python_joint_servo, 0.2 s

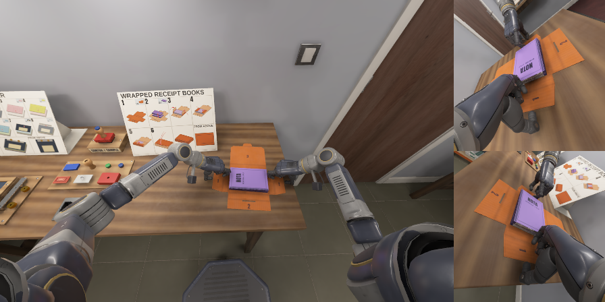R joints 69 37 -68 77 73 -79 -74, 461 -265 -2, 3 6 -100, 39 92 7, 28, tips 16 17 106, 16 77 107, 6 44 74, -10 40 66, -22 40 59. L joints 29 51 -82 69 84 -55 -55, 497 9 -3, 1 -6 -100, -13 99 -6, 28, tips 16 -17 106, 16 -76 107, 6 -44 74, -10 -40 67, -22 -39 60. Torso joints 614. Base. Head -4 50. Camera 109 -6 651, 64 -5 -77, -7 -100 0
right.servo_j([1.202, 0.644, -1.194, 1.345, 1.273, -1.383, -1.293])
right.gripper.move(0.028)
right.move_thumb(0.016, 0.017, 0.106)
right.move_index(0.016, 0.077, 0.107)
right.move_middle(0.006, 0.044, 0.074)
right.move_ring(-0.010, 0.040, 0.066)
right.move_little(-0.022, 0.040, 0.059)
left.servo_j([0.504, 0.893, -1.435, 1.198, 1.461, -0.959, -0.963])
left.gripper.move(0.028)
left.move_thumb(0.016, -0.017, 0.106)
left.move_index(0.016, -0.076, 0.107)
left.move_middle(0.006, -0.044, 0.074)
left.move_ring(-0.010, -0.040, 0.067)
left.move_little(-0.022, -0.039, 0.060)
torso.move(0.614)
base.move(0.000, 0.000, 0.000)
head.move(-0.071, 0.872)

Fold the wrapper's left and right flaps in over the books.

right.servo_j([1.199, 0.648, -1.220, 1.355, 1.282, -1.363, -1.273])
right.move_thumb(0.016, 0.018, 0.106)
right.move_ring(-0.010, 0.040, 0.065)
right.move_little(-0.021, 0.040, 0.059)
left.servo_j([0.484, 0.888, -1.432, 1.191, 1.458, -0.949, -0.957])
left.move_thumb(0.017, -0.017, 0.106)
left.move_little(-0.021, -0.038, 0.059)
